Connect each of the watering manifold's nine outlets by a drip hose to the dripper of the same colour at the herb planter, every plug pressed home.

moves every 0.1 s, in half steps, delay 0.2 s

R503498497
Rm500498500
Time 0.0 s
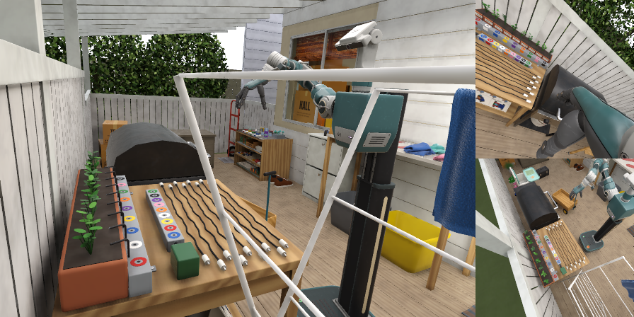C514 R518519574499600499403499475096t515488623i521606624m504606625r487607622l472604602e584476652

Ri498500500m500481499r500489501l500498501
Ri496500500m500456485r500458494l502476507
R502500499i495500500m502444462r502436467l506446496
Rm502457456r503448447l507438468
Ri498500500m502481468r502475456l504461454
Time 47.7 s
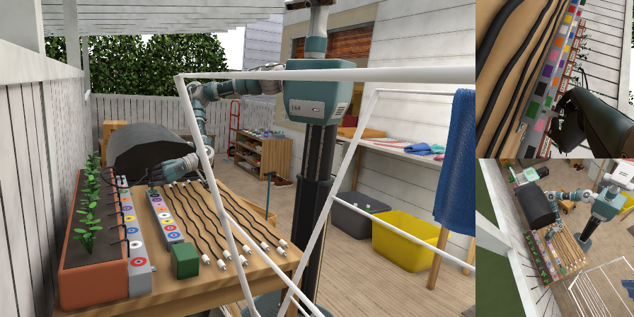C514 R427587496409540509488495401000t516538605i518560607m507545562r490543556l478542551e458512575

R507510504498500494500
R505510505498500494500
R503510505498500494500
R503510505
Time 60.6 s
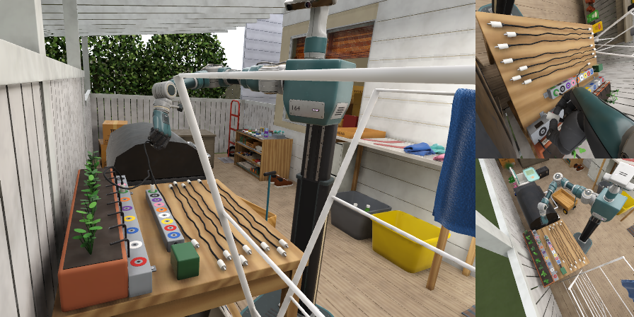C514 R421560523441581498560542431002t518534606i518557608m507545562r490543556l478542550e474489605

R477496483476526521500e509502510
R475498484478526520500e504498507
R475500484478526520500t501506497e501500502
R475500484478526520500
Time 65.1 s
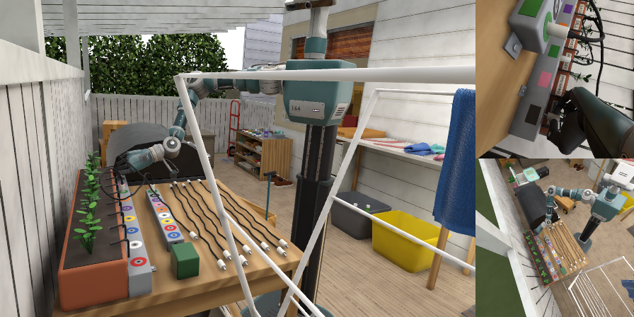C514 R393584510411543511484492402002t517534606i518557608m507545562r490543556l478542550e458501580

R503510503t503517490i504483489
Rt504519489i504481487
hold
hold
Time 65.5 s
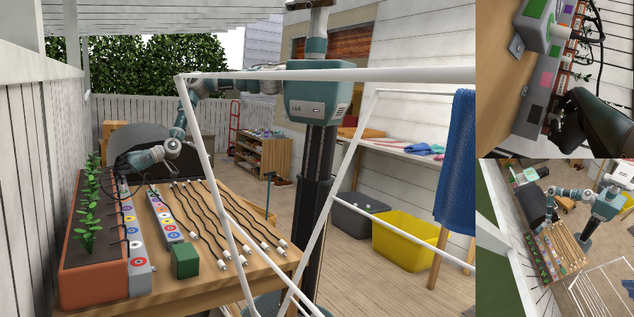C514 R393584511410543510484491402002t516535606i518557609m507545562r490543556l478542550e458501580

R503514503492502500500t505526482i506475480m500500501l500500501
R503518503482504503500t506529479i507472476
R505522505478504502500
R505522505478504502500t507529479
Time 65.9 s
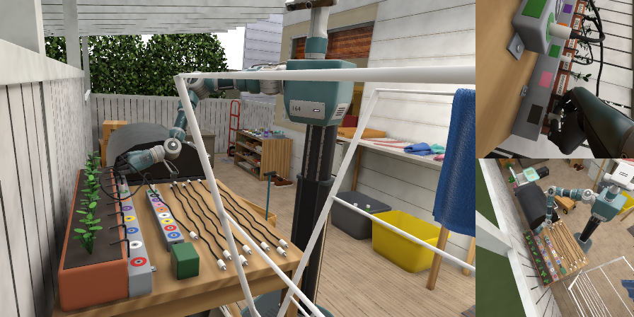C514 R393585511410543509483486402001t515535606i518557609m507545563r490543556l478542551e458502579

R507524502484504502500l501500500
R508526498488502501500
R505526495492502500500
R500526494492502500500
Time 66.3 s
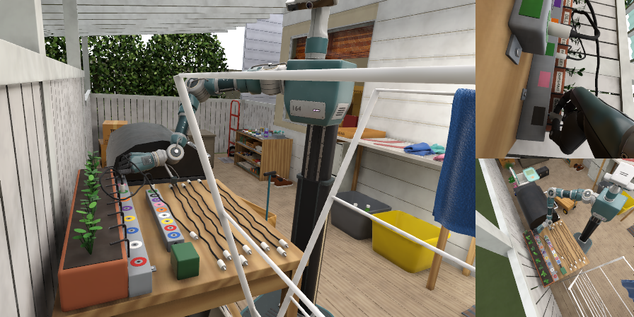C514 R393586512409541506481471406000t513537605i518559609m507545563r490543556l478542551e458505578

R499526496492502500500
R499524498491502498500
R504524499491502498500
R506526500492500500500
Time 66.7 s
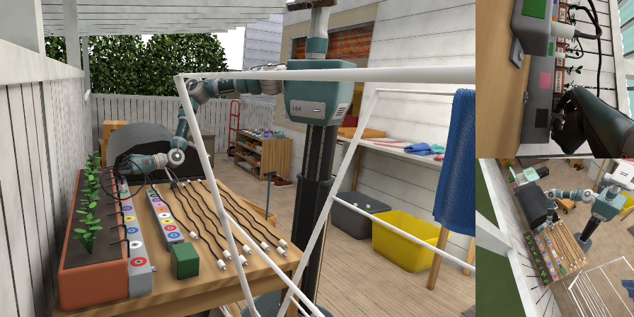C514 R393587512409541504480464409000t511538605i518559608m507545563r490543556l478542551e457507576

hold
hold
hold
R508524500501500498500
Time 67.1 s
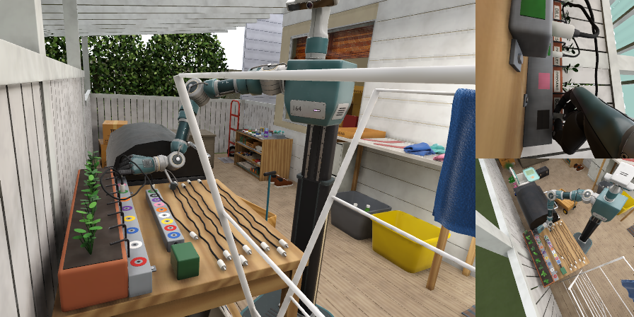C514 R393588512408540502480458412000t510539604i518559608m507545563r490543556l478542551e457509575

R511524501499500498500
R514524498499500498500
R515526494499500498500
R512526491499500498500
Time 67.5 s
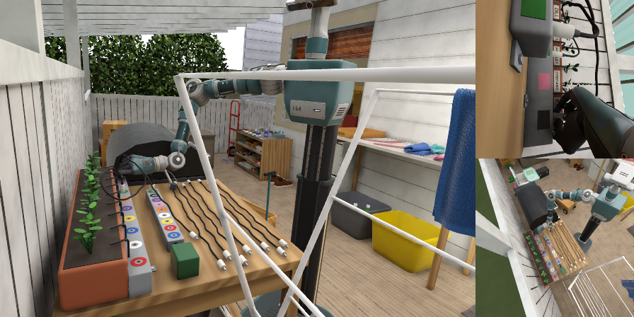C514 R393588512408539502479457412000t509539604i518560608m507545563r490543556l478542551e457509575

R508526492
R505526495499500496500
R504526499
R506528500499500498500
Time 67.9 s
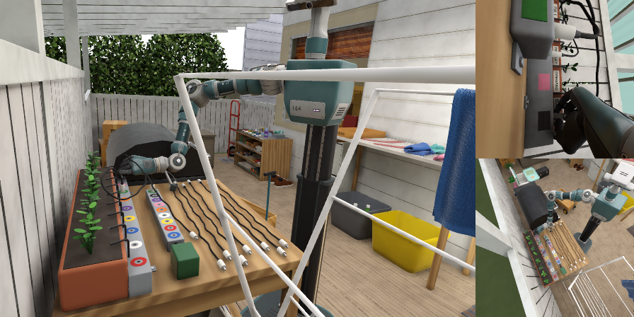C514 R393588512408539502479455413000t508540604i518560608m507545563r490543556l478542551e457510574

R510528499
R510528497501498498500
hold
hold
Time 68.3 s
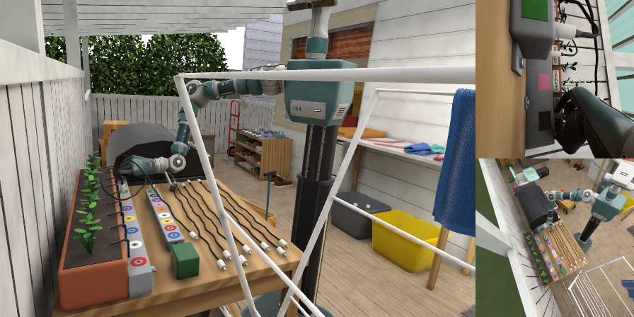C514 R393588512408539502478452415000t508540604i518560608m507545563r490543556l478542551e457511574

R511522495515496494500
R511518493527494493500
R509514494535492491500i508469476m500500499
R509506494537492492500e498476507
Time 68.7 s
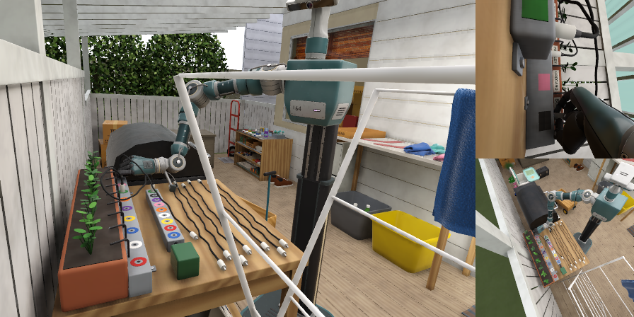C514 R393588511408540503479457412000t508540604i518560608m507545563r490543556l478542551e457509575

R507500494537492492500
R507498494533492493500
R507498494524494496500
R505498497512496497500
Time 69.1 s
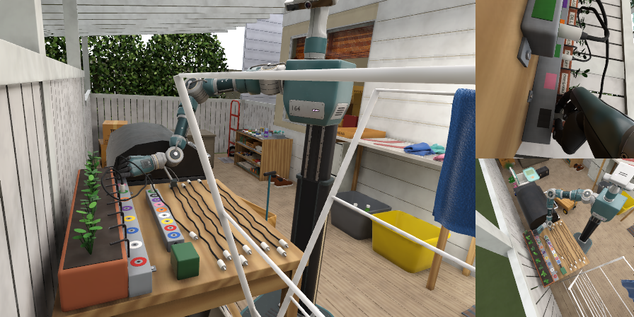C514 R393588511410543509482482403000t510539605i518559608m507545562r490543556l478542551e457504578

R505500497
R505500497502498499500
hold
hold
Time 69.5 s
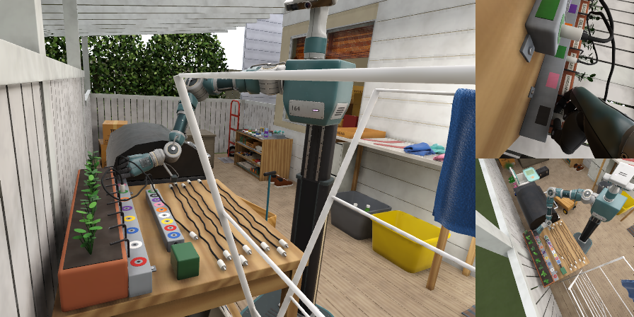C514 R393588511411543510484489402000t512538605i518559608m507545562r490543556l478542551e457503578

R503496495t509524482i507471479m500500501r500500501
R499492496502500499500t508513492i504483489m500499505r500499502l501498502
R499490498t506498500i501499498m500497508r500499505l500499504
R502492499t505492502i499506499m500499508r500498505l500498505
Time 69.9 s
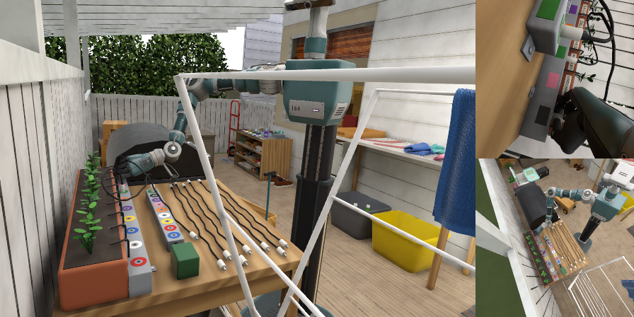C514 R393588511411544510484490402000t513537606i518558608m507545564r490543557l478541551e457503579

R508492498t504492503i499508500m500500503r500499504l500499504
R520492497502500499500t503492502i499508500m499501505
R536484495t501498499r500500502l500500502
R552474493t500501498i500501500r500500502
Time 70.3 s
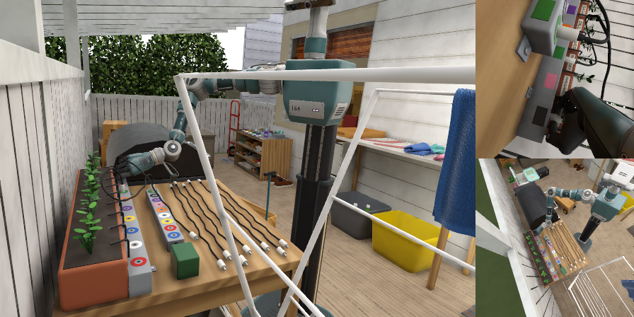C514 R394586510411543511484491402011t518528608i518565608m507543571r490541562l478539557e458502579

R558446491499494498500i500498500m500500501r500500502l501500502
R555418490501490496500r500500502
R558410483504484493500i500498500
R563420471504478493500l500500501
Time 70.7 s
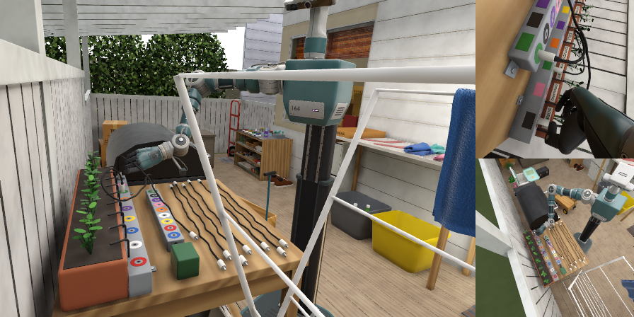C514 R405576509411545508487492401011t518529606i518566607m506543574r490541564l479539559e462497588

R573444456504474491500r500499501
R581468446505474488500
R588488440507472488500
R587498438505470488500
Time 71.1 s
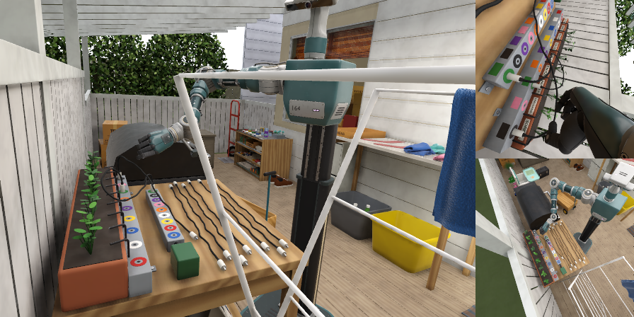C514 R420564500414551495504496400010t518529606i518565608m506543574r490540566l479539560e466494596

R587504438505470488500
R587506438505470488500e478502473
R588508440505470488500e476500463
R587508438505470488500
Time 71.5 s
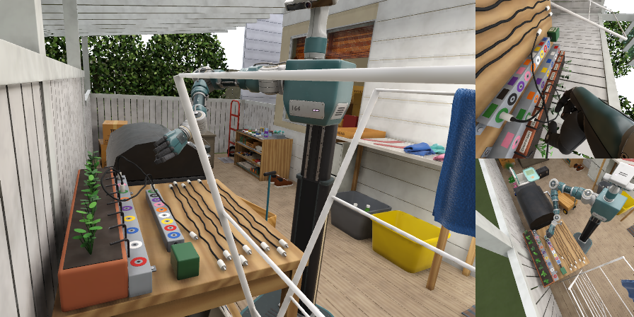C514 R438565486422559479525500403010t518529606i518565608m506543574r490540566l479539560e463495591

R585510436507472488500
R584512435505474488500
R579518432505476488500
R572526427504478491500
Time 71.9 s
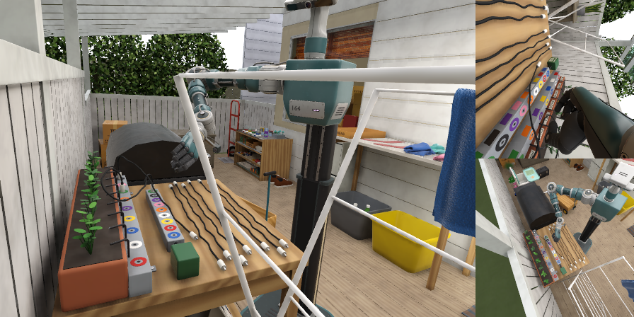C514 R456567472432566467545501411010t518529606i518565608m506543574r490540566l479539560e457496579

R562534422502482493500
R553542418503488495500e480526394
R542550417501494498500
R532554415
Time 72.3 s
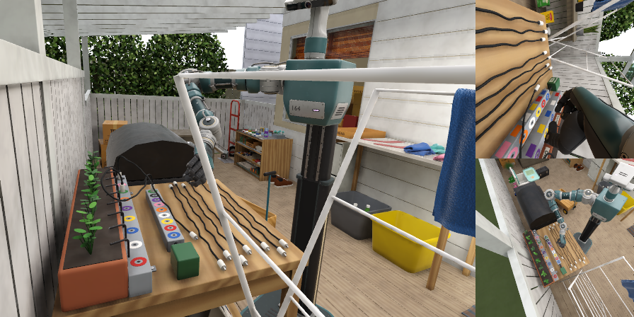C514 R469575456441570461556501417010t518529606i518565608m506543574r490540566l479539560e451500558

R525554421
R521548428
R516540442
R512530458
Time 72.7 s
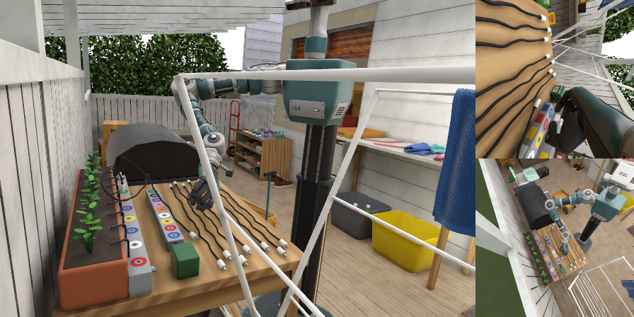C514 R474586438441571460557501418010t518529606i518565608m506543574r490540566l479539560e452510539

R507516478
hold
R502498501
hold
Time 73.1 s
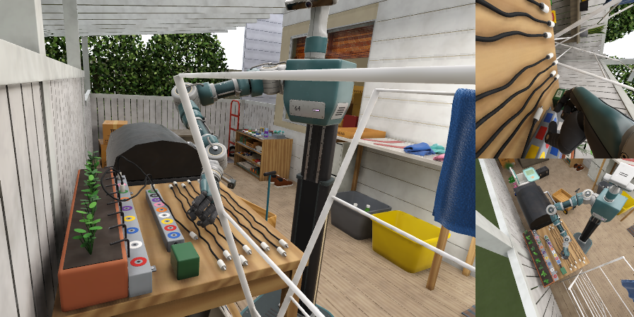C514 R476590432441570460557500418010t518529606i518565608m506543574r490540566l479539560e454514533

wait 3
R502500501
hold
hold
R504500499
hold
R499504498
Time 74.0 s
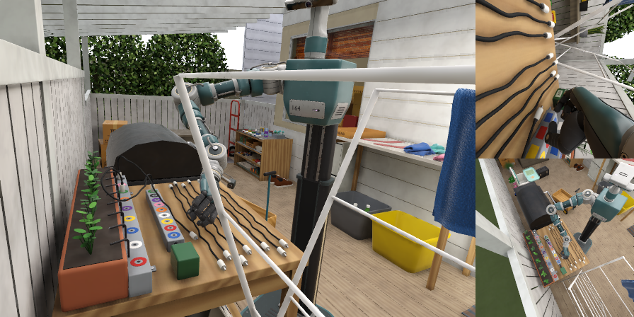C514 R476590433441570460557500418010t518529606i518565608m506543574r490540566l479539560e454514533

R493510496e500498494
R485518491
R479524489
R483530492
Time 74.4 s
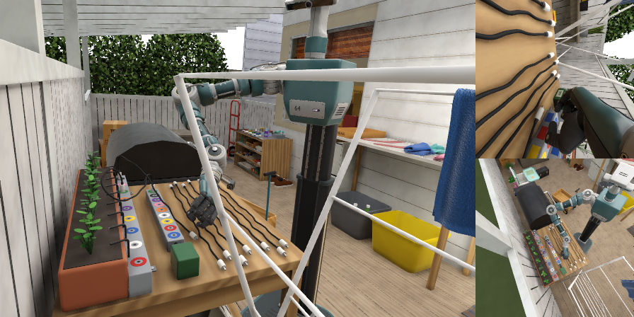C514 R474592432441570460557500418010t518529606i518565608m506543574r490540566l479539560e454514532

R495534495
R509530502
R523518510
R528506513500500500500
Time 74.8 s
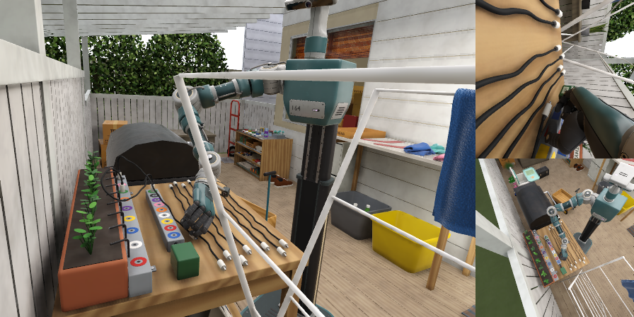C514 R471599430442571460557500418010t518529606i518565608m506543574r490540566l479539560e456519531

R526504512
R519502508
hold
hold
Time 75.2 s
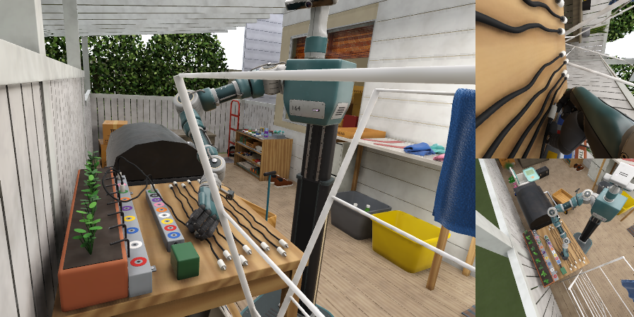C514 R476601432442571460557500418010t517529606i518565608m506543574r490540566l479539560e457520532

R502500501
hold
R502492501499502498500
R502480501498506494500
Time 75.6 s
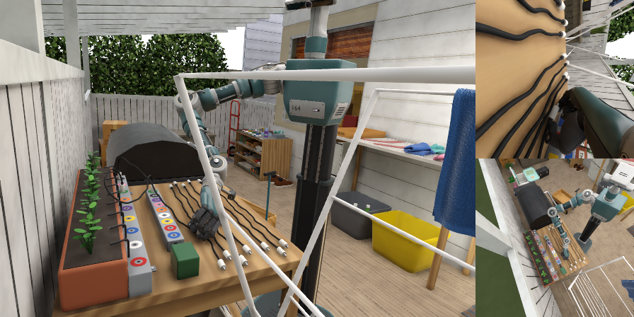C514 R476601433442571460557500418010t517529606i518565608m506543574r490540566l479539560e457521532

R502476499496512486500
R502480499496520478500
R502486499495526474500
R502490499495528472500e501506510
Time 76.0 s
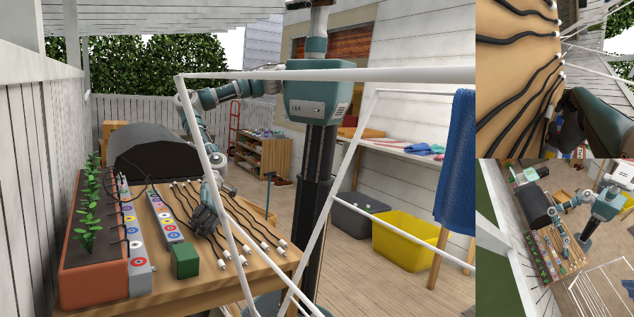C514 R476597433444574462551495414010t518529606i518565608m506543574r490540566l479539560e456520534

R501492502495528472500
R501490502495526472500
R502492501495526472500
R502492501495526472500
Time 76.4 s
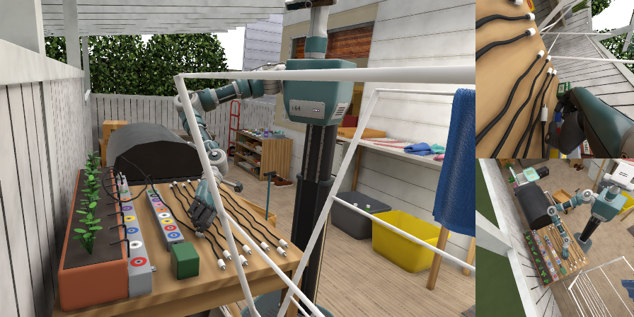C514 R476596433454583470531483406010t518529606i518565608m506543574r490540566l479539560e456522536

R503492503495528472500
R501492504495528472500
R502494506495526472500
R502494506493526475500
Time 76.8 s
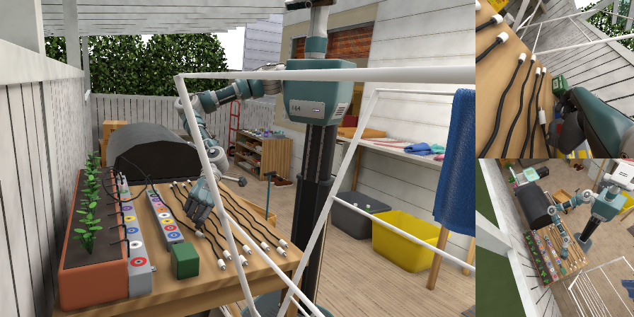C514 R477594434467591474508475403010t518529606i518565608m506543574r490540566l479539560e457524539

R504496507495528474500e503508512
R503496505495528472500
R503496505495526472500
R504498507495526472500
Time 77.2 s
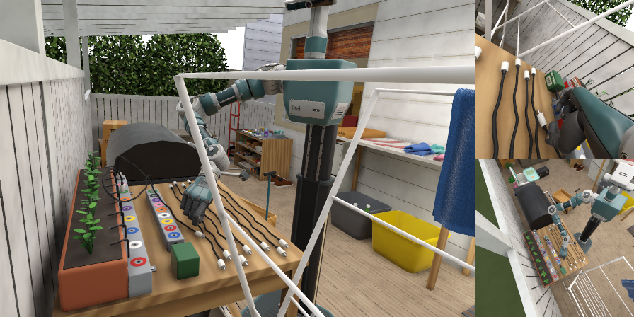C514 R477594435481595476483473405010t518529606i518565608m506543574r490540566l479539560e458527542

R504498509495526472500
R504500509495526472500
R502500508495528472500
R502500508495528472500
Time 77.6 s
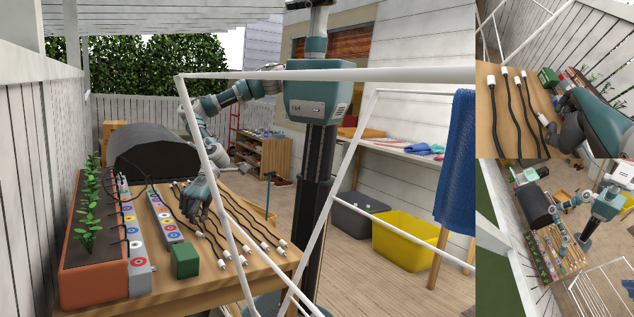C514 R478593437496597474460475412010t518529606i518565608m506543574r490540566l479539560e459529545

R504500507495526472500
R504500509495526474500e504506514
R504500509495526474500e503506512
R504500509495526472500e506510515
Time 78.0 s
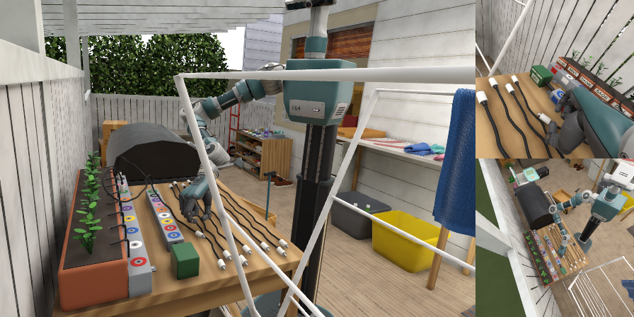C514 R479594438511595470439482423010t518529606i518565608m506543574r490540566l479539560e461532548

R504500509495526472500e507510517
R504500509494524477500e506508515
R504500509495520481500
R504502507498516484500
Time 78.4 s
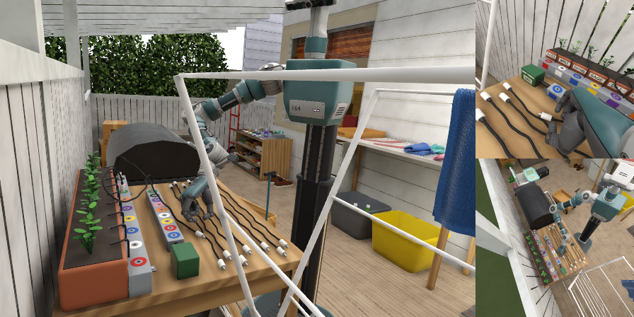C514 R480594440523590463423493436010t518529606i518565608m506543574r490540566l479539560e462534551

R503500505499510490500
hold
R502500501499502498500
hold
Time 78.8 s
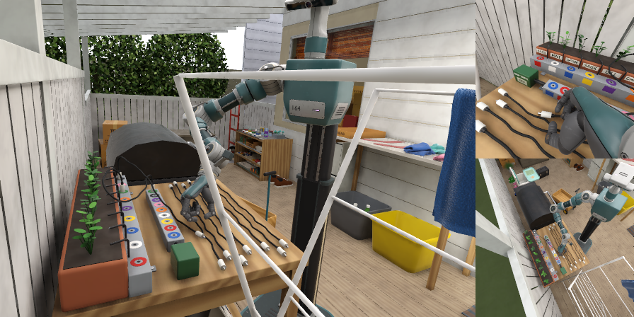C514 R480594441528587459417500444010t518529606i518565608m506543574r490540566l479539560e463535553

hold
R503506489503494503500
R503518479506488507500
R503530470509480510500
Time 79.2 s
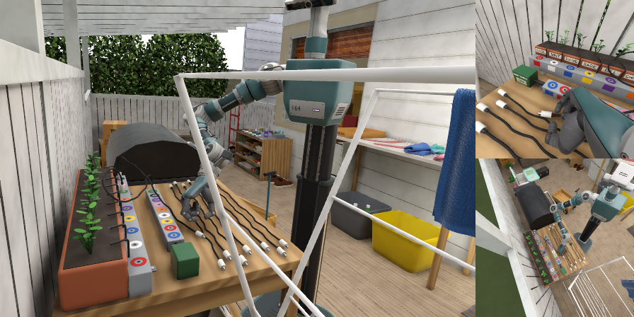C514 R480594441528587459417501445010t518529606i518565608m506543574r490540566l479539560e463535552

R505538472511474510500
R505534480508478508500
R504524493505486505500
R504512501503494503500
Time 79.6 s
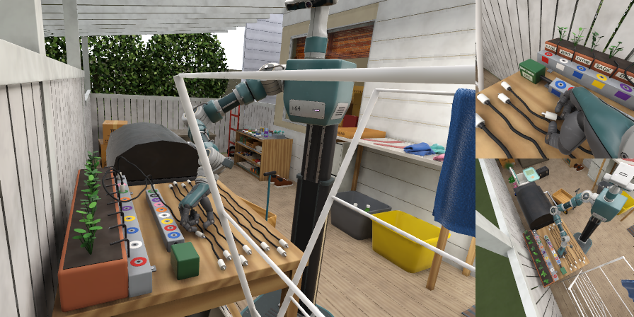C514 R481601435528591469426500433010t518529606i518565608m506543574r490540566l479539560e463535544

hold
hold
Rt499502500i500498500
R502504501t499504500i501495500
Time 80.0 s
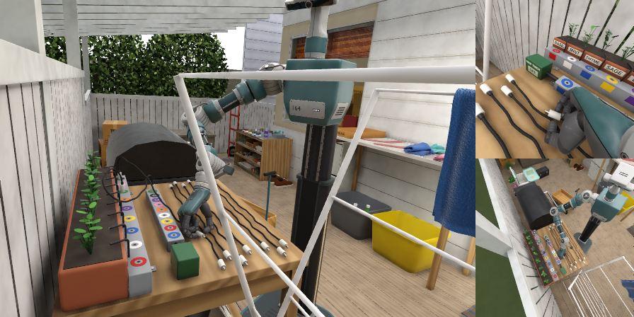C514 R481603435528592472429500430010t519529606i518565607m506543574r490540566l479539560e463535543

hold
Rt499504500i500498500
Rt499503499i500498499
Rt500508497i501494497m500500497r500500498l500500498
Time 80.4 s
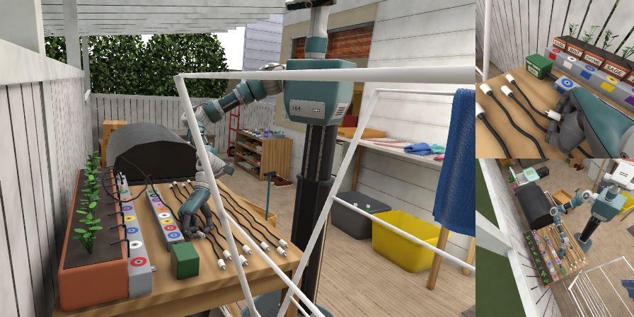C514 R481603435528592472429500430006t519531606i518561608m506543574r490540566l479539560e463535543

Rt500512495i502489495r500500497l501500497
Rt500514494i502488494m500500497r500500497
Rm500500497r500500497l501501497
Rt501514494m500500497r500500497
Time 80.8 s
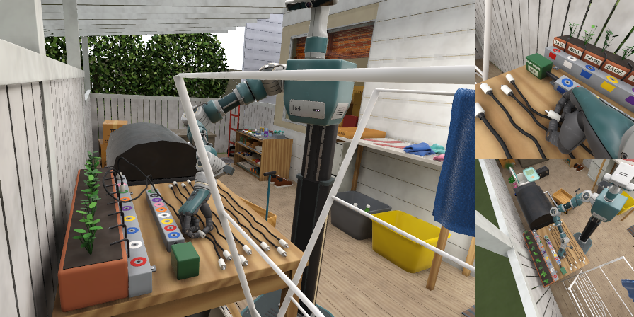C514 R481603435528592472429500430002t519533605i519558606m506543571r490540564l479539557e463535543

Ri502490496m500500497l500500498
Rm500500497r500500497l500500498
Rt501514493m500500497l500500498
hold
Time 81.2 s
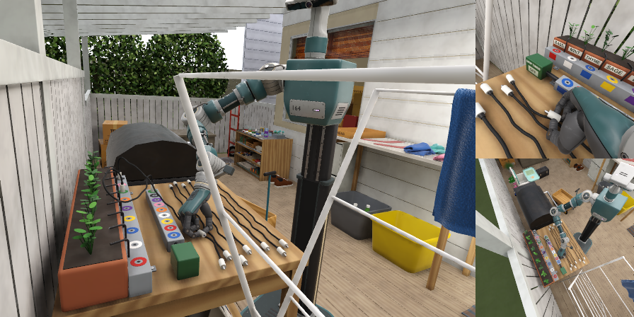C514 R481603435528592472429500430001t518534606i519557606m506543568r490540561l479540555e463535543

Ri501489495m500500497r500501498l500501498
R500490500
R500464500501500502500
R501438502503496510500i502488494m500501499r499501499l500501499e480464501
